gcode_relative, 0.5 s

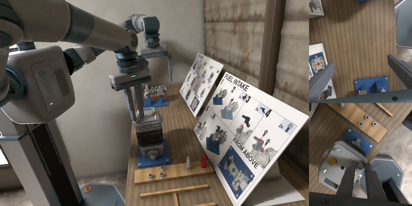R 524 -124 193, 0 0 -100, -75 -66 0, 21. L 547 197 223, 0 -1 -100, -97 -25 0, 126. Base. Camera 730 -701 493, -21 89 -39, 98 18 -13

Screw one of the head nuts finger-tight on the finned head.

T1 G91 G1 X-0.2 Y-0.7 Z0.4 A-0.1 B-0.2 C62.6 S21.2
T2 G91 G1 X0.3 Y-0.4 Z-0.1
